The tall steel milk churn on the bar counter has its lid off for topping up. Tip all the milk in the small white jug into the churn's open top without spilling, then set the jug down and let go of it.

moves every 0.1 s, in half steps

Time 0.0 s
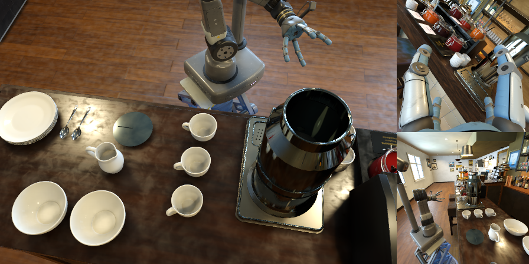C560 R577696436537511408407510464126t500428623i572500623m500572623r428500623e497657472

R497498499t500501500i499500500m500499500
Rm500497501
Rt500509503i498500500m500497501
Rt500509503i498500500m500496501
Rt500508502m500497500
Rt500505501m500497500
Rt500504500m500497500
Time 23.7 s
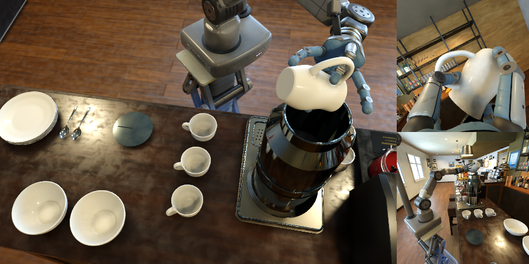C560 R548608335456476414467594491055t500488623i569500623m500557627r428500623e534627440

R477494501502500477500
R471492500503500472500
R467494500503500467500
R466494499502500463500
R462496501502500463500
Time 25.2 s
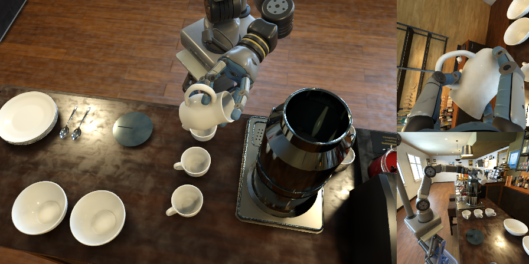C560 R497630341438525425552584485055t500488623i569500623m500557627r428500623e516617450

R425552518495522470500
R429552520493522471500
R431552519492522469500
R433550518490522471500
R435550518490522471500
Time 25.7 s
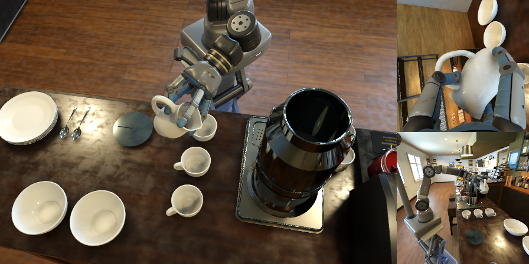C560 R477646345433538437569565467055t500488623i569500623m500557627r428500623e511617450

R437552520489522472500
R437552520488522474500
R437550517488522474500
R439550516485522474500
R440552518484522475500
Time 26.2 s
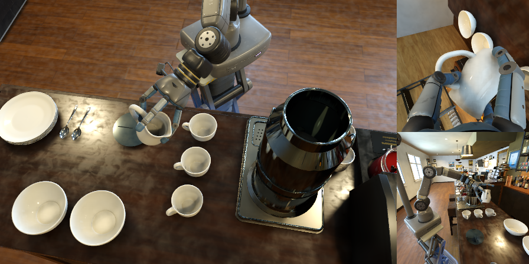C560 R460661350432549445573541445055t500488623i569500623m500557627r428500623e506618448

R439554516482522476500
R439554516482524476500
R436554515480524477500
R435558514481524479500
R432562513480522480500
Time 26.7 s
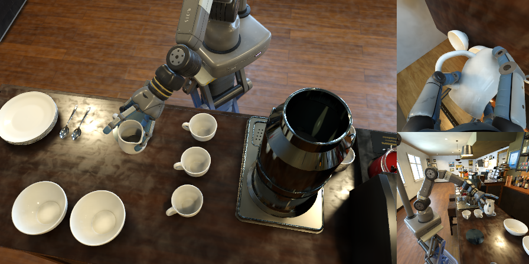C560 R443677354432555452564514425055t500488623i569500623m500557627r428500623e500621443

R428566514481520482500
R428572514484518487500
R431576512489514490500
R442578509494506494500
R453576509496500498500
